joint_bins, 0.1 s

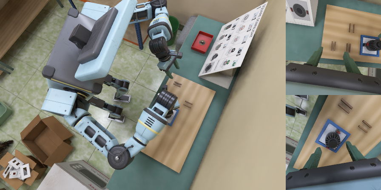R joints 121 32 -79 100 -92 99 126, 527 -135 108, 5 1 -100, 86 51 5, 72. L joints 116 34 -72 119 -114 91 60, 524 84 138, 46 -17 -87, -35 -94 0, 60. Torso joints 330. Base. Camera 530 -347 1025, -16 28 -95, 97 22 -10

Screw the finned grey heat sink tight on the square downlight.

130 132 130 137 123 126 127 167 128 128 128 128 128 128 128 140 128 128 128 128
